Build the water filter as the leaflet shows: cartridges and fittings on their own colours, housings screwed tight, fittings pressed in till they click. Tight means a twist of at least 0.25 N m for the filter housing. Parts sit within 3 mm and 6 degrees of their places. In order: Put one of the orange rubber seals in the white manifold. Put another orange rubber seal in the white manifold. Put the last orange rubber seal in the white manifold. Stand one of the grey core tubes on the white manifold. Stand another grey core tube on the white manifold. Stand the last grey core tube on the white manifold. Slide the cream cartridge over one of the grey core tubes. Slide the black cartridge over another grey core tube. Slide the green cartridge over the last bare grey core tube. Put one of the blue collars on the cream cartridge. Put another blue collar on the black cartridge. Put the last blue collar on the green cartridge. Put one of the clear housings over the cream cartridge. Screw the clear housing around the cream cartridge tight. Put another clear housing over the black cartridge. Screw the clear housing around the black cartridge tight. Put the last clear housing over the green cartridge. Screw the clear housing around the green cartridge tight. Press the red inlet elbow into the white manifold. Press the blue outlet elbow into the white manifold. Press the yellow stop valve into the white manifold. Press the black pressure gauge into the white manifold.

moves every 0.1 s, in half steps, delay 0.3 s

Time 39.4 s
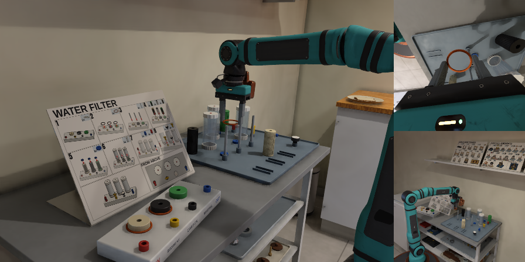C517 R532576529501600501414501552058

R423504357496472502500
R422506360496476502500
R421506358498478501500
R421508358498482501500
R422514360498486501500
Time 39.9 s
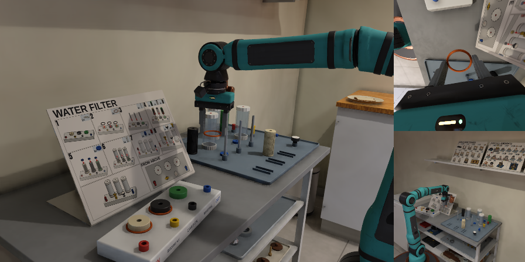C517 R514577497501600501405501533058

R428534368498490501500
R437562384
R458592423
R480606461
R497592488
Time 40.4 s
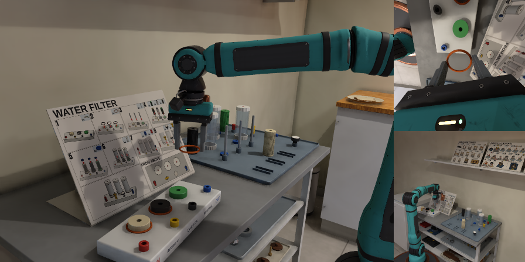C517 R497580466501600501402501520058

R502564499499500503500
R503530501
R503512501
hold
hold
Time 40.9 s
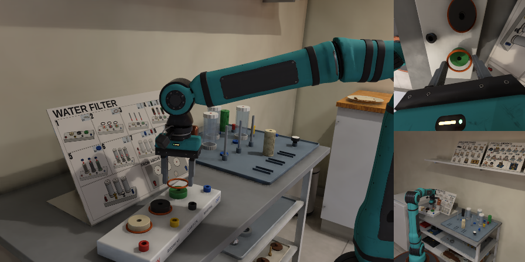C517 R491599456501600500402501519058

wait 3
R503496501
R503496503
hold
R503498501
hold
hold
